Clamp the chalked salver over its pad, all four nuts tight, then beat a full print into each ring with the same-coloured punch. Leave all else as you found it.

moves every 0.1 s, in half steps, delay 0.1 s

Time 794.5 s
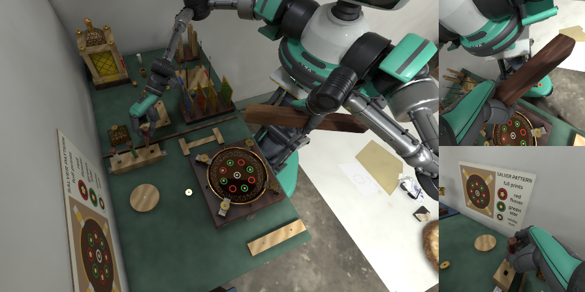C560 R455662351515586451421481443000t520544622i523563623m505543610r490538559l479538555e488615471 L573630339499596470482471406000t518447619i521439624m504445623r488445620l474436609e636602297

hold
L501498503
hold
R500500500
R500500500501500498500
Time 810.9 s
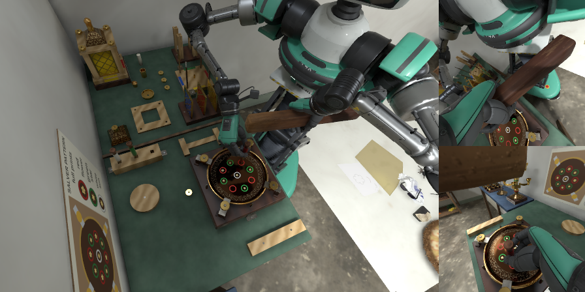C560 R538664341558577475456505410000t517536626i522558622m505538607r490538559l479538555e487624454 L574631342506596472509472405000t517447619i521438624m504445623r488445620l473435609e641601297

hold
R499506502t501505498m499502503
Rt501507497m500501503
R500504500t501510495 L498496499
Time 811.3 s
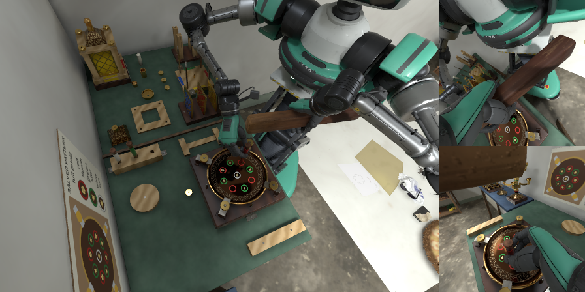C560 R538664341558577475456505410000t518537625i522559622m505540609r490538559l479538555e487624454 L574631342506596472509472405000t517447619i521438624m504445623r488445620l473435609e641601297

Rt500515494m500503505
Rt499519492m500505506 L500496500
Rt498523491m500507507
R501504503
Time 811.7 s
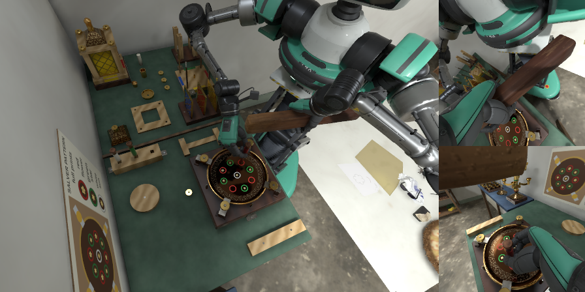C560 R537664340558577475456505410000t520536625i522558622m504538609r490538559l479538555e487624454 L574630341506596472509472405000t517447619i521438624m504445623r488445620l473435609e641601297

hold
hold
R500502500
hold
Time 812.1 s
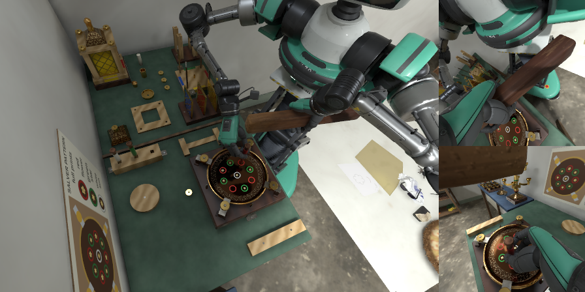C560 R538664341558577475456505410000t519540624i522561623m505540611r490538559l479538555e487624454 L574630341506596472509472405000t517447619i521438624m504445623r488445620l473435609e641601297

hold
hold
L501496536t503485492i499513496l501502500
L502498566
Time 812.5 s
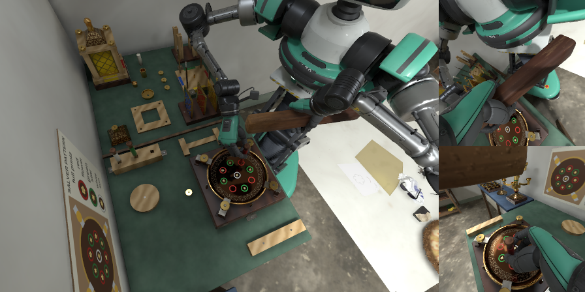C560 R537664340558577475456505410000t519540624i522561623m505541611r490538559l479538555e487624454 L574630341506596472509472405000t517447619i521438624m504445623r488445620l473435609e641601297

L501498555
hold
L499496502
hold
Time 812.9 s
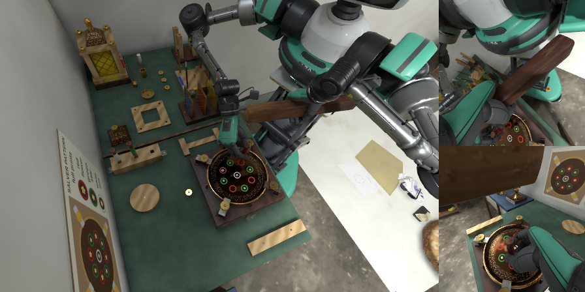C560 R537664341558577475456505410000t519540624i522561623m505541611r490538559l479538555e487624454 L574630350506596472509471405000t517447619i520438625m504445623r488445620l473435609e637601297

L501496498
L499498483
L498498468
L497498457501502498500
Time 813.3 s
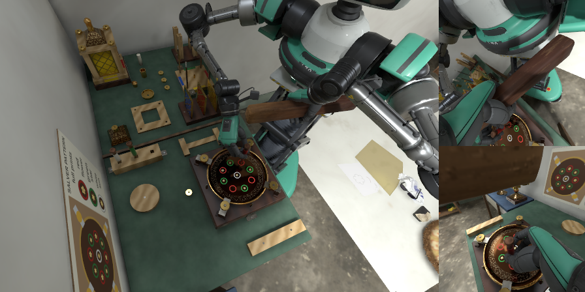C560 R538664340558577475456505410000t519540624i522561623m505541611r490538559l479538555e487624454 L574630350506596472509472405000t517447619i520438625m504445623r488445620l473435609e637601297

L497498457
L498498472
L500520494
L503642516e525546506
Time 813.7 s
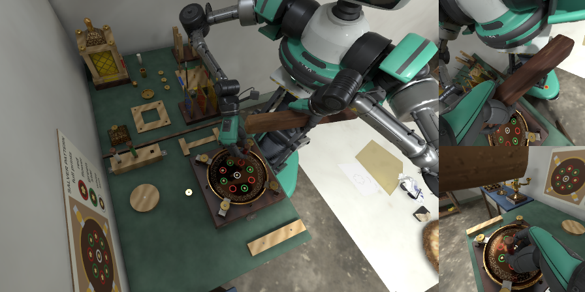C560 R537664340558577475456505410000t519540624i523561623m505541611r490538559l479538555e487624454 L573631341507596472508472404000t517447619i520438625m504445623r488445620l473435609e640602297

L510728528e536578511
L508564509500500500500e516522503
L495330484501500503500e477438493
L490294480t501485492i500515495l499500500
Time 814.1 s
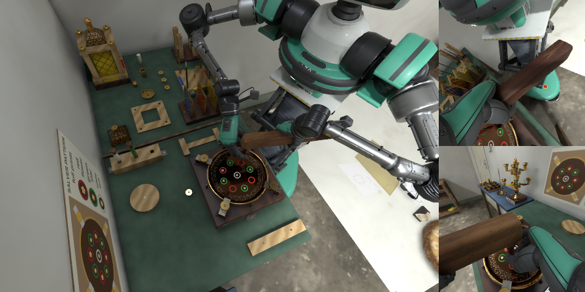C560 R538664340558577475456505410000t519541624i523561623m505541611r490538559l479538555e487624454 L575656344508596472508472404000t518447619i520438625m504445623r488445620l474436609e644611299

L497404497i500514495
hold
Ll500502500
Li500513496
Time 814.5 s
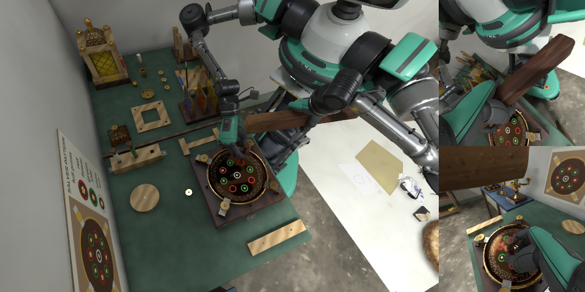C560 R537664341558577475456505410000t519541624i523562623m505541612r490538559l479538555e487624454 L573630342507596472509472404000t517447619i520438624m504445623r488445620l473435609e640601297

hold
L503574509
L507714523e532578510
L510670520e527560508
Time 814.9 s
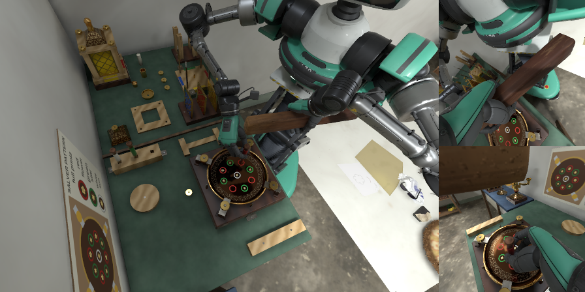C560 R537664341558577475456505410000t519541624i523562623m505542612r490538559l479538555e487624454 L573635342507596472509472405000t517447619i521438624m504445623r488445620l473435609e641603297

L502430494e492474498
L490286478e471422491
L495346490e481444494
R501502503
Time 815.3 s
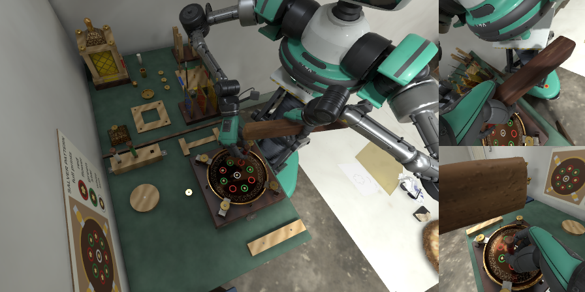C560 R537664340558578476456505410000t519541623i523562623m505542612r490538559l479538555e487624454 L573636342507596472509472404000t517447619i521438624m504445623r488445620l473435609e641603297

hold
hold
hold
L503642516
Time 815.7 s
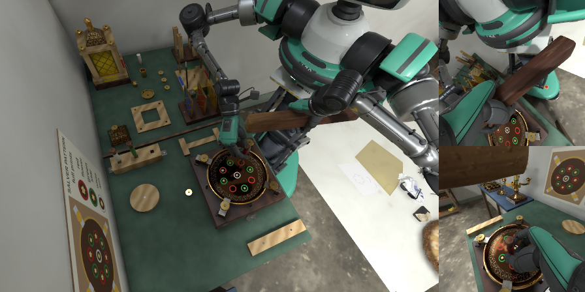C560 R538664340558577475456505410000t519541623i523562623m505542612r490538559l479538555e487624454 L574631341507596472509472404000t517447619i521438624m504445623r488445620l473435609e640601297

L510740528498500499500e534586511
L509578511e514526502
R500502500 L493328481501502503500e480436491
L490294480
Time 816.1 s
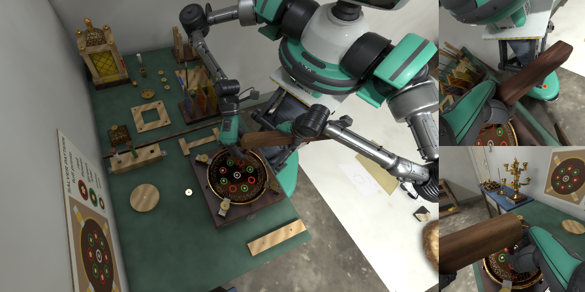C560 R538664340558577475456505410000t519541623i523562623m505542612r490538559l479538555e487624454 L575656344509596472508471405000t517447619i521438625m504445623r488445620l473436609e644611298

L499406497
hold
hold
hold
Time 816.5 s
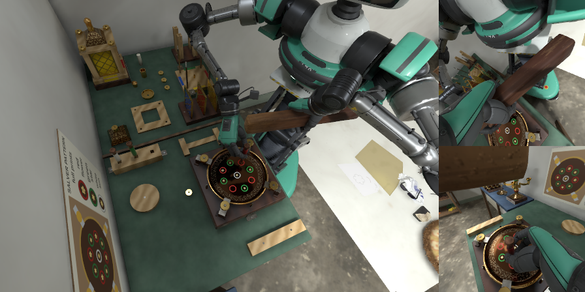C560 R538664341558577475456505410000t519541623i523562623m505542612r490538559l479538555e487624454 L574631342507596472508472404000t517447619i521438624m504445623r488445620l472435609e640601297

hold
L503642516
L510740528e536586511
L509578511e516526503
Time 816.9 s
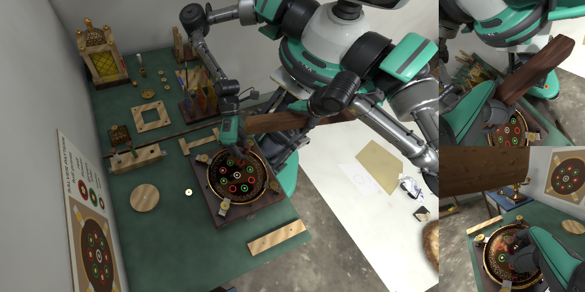C560 R537664341558577475456505410000t519541623i523562623m505542612r490538559l479538555e487623454 L573639342507596472509471405000t517447619i521438624m504445623r488445620l472435609e641605298

L493328481501500504500e477436493
R499500502 L490294480e471424493
L499408497e486466498
L502486501
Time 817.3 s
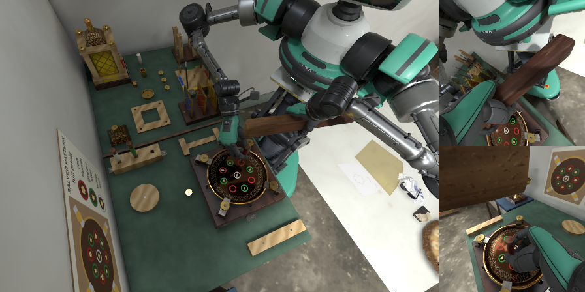C560 R538664340558578476456505410000t519541623i523562623m505542612r490538559l479538555e487624454 L573635341506596472509472405000t517447619i521438624m504445623r488445620l472435609e641602297

hold
L502522501
R500502500 L503642516
L510728528498500499500e532582512
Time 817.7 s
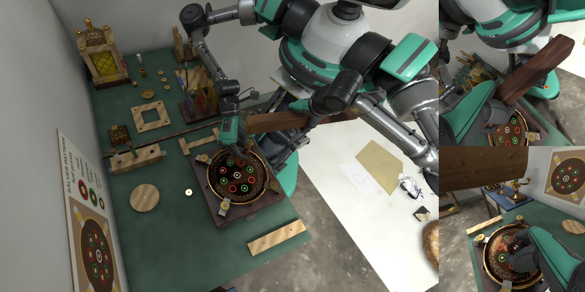C560 R538664340558577476456505410000t519541623i523562623m505542612r490538559l479538555e487624454 L574632341507596472509472404000t517447619i521438624m504445623r488445620l472435609e641602297

L507564511e510520503
L493330481501502503500e478436491
R499500502 L490294480e474428490
L497404495e484466497
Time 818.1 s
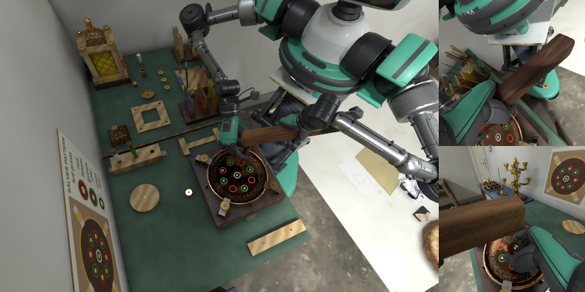C560 R538664340558578476456505410000t519541623i523562623m505542612r490538559l479538555e487624454 L574642342507596472509471405000t517447619i521438624m504445623r488445620l472435609e642605298

hold
R502502501
hold
hold
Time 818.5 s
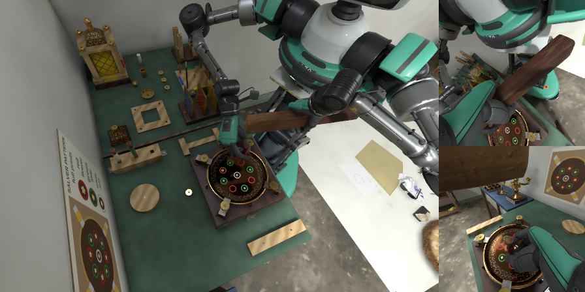C560 R538664341558577476456505410000t519541623i523562623m505542612r490538559l479538555e487624454 L573631341507596472508472404000t517447619i521438624m504445623r488445620l472435609e640601297

L503642516500498500500
L510740528e538586512
Rt499499501m500497497 L511578512e515526505
Rt498499501m500496494 L493328481e480436491
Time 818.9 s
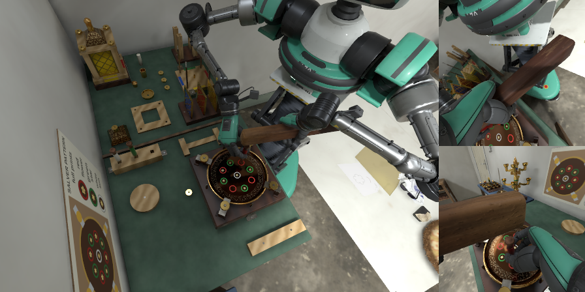C560 R537664341558577475456505410000t519541623i523562623m505542612r490538559l479538555e487624454 L574655344509596472509472404000t517447619i521438624m504445623r488445620l473435609e644611298

R499500502t496499501m500495494 L490294480501502504500e469426492
Rt496504499m499498496 L497406497e484466497
Rt496510497m500501501
R501500498t497516495m500505506
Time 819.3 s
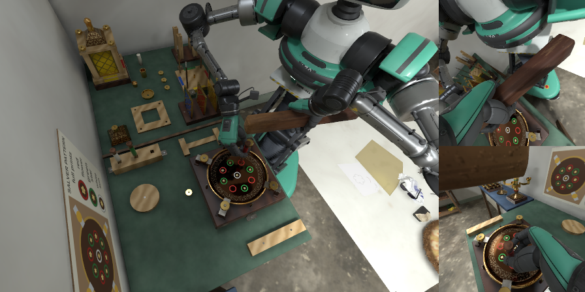C560 R537665341558577476456505410000t517535626i522556621m505536605r490538559l479538555e487624454 L573630342507596472509472404000t517447619i521438624m504445623r488445620l472435609e640601297

R501502498
hold
Rt502509497m500504506 L503574509
Rt503512495m500506506 L507714523e534578511
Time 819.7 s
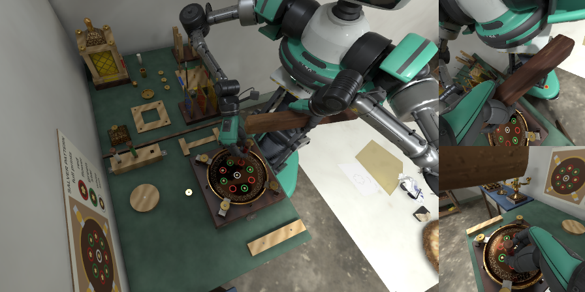C560 R538665340558577476456505410000t517536625i522557622m505538607r490538559l479538555e487624454 L573631341507596472509472404000t517447619i521438624m504445623r488445620l472435609e640601297

Rt503516493m500507507 L510670520501500498500e527560508
Rt502519491m499509508 L502430494e489474496
Rt500522489m499509507 L490286478e472422489
Rt498524489m499508507 L495348490501502504500
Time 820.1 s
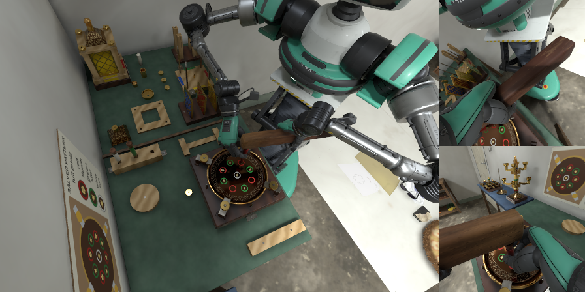C560 R538665340558578476456505410000t520538624i522558622m505540609r490538559l479538555e487624454 L574649343508596472509472404000t517447619i521438624m504445623r488445620l473435609e643608298

L500454500
hold
R503502499
hold
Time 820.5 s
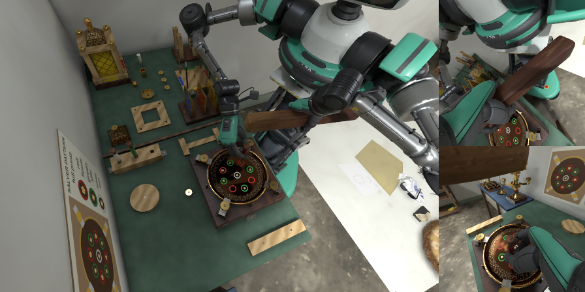C560 R537665341558577476456505410000t520542623i523562623m505544611r490538559l479538555e487624454 L573630342506596472508472404000t517447619i521438624m504445623r488445620l472435609e640601297

L500498506
L503498537
R500502500 L507498563
L506496552500500500500
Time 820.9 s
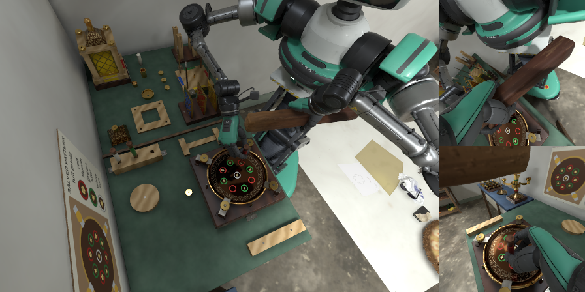C560 R538665341558578476456505410000t520542623i523562623m505544611r490538559l479538555e487624454 L574631344507596472508472404000t517447619i521438624m504445623r488445620l472435609e639601297

hold
hold
hold
L500498500
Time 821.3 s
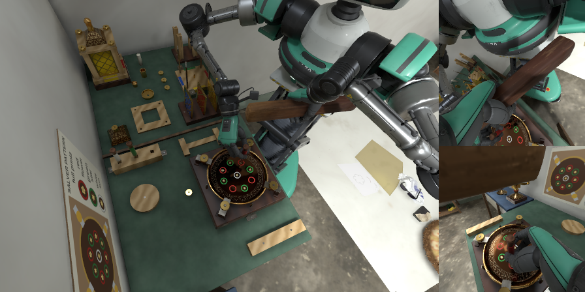C560 R537665341558577475456505410000t520542623i523562623m505544611r490538559l479538555e487624454 L574630350507596472508471405000t517447619i521438624m504445623r488445620l472435609e636601297

hold
hold
L499498502
L499498502
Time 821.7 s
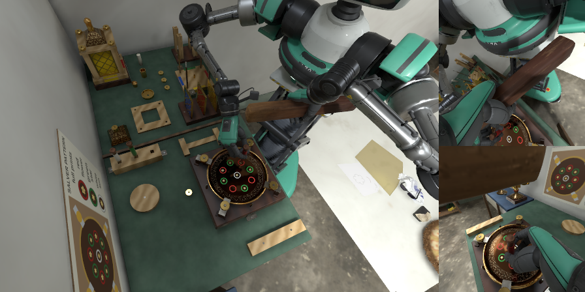C560 R537665341558578476456505410000t520542623i523562623m505544611r490538559l479538555e487624454 L574631350507596472508472404000t517447619i521438624m504445623r488445620l472435609e636601297

hold
hold
R502496501
R502492501
R502490501
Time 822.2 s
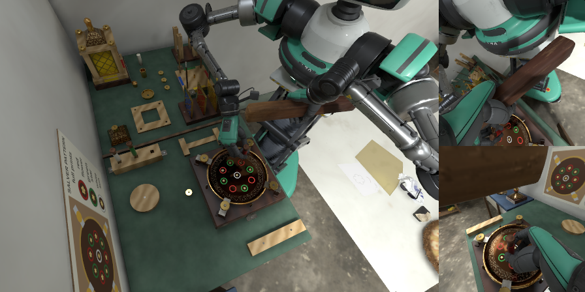C560 R538665341558578476456505410000t520543623i523563624m505544612r490538559l479538555e487624454 L574631351507596472508472404000t517447619i521438624m504445623r488445620l472435609e636601297

hold
R500496500
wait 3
R499496502499500502500
R501494503496500505500
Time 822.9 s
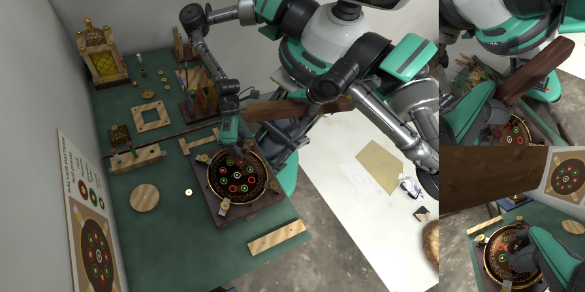C560 R538664341558577476456505410000t520543622i523563624m505545612r490538559l479538555e487624454 L574631350507596472508472404000t517447619i521438624m504445623r488445620l472435609e636601297

R503494505493500510500
R503496505491500514500
R503498505492500512500
R501500504495500509500
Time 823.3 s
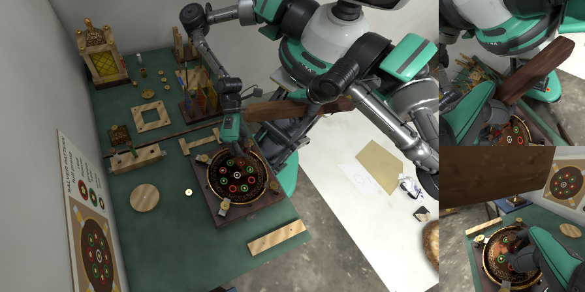C560 R538663341555579473456500410000t520543622i523563624m505545612r490538559l479538555e487624455 L574631350507596472508472404000t517447619i521438624m504445623r488445620l472435609e636601297

R501500503
hold
hold
hold
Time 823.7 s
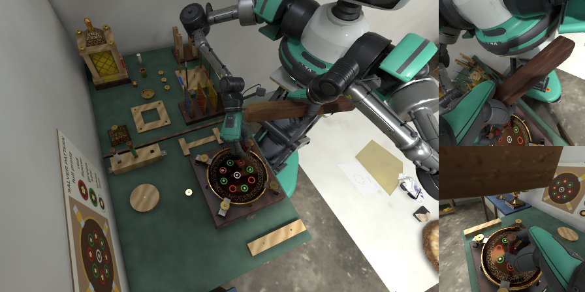C560 R538663341550581471456495410000t520543622i523563624m505545612r490538559l479538555e488625455 L574631350507596472508472404000t517447619i521438624m504445623r488445620l472435609e636601297

R499502502
R499504502
R500504500
R502504501
R502504501
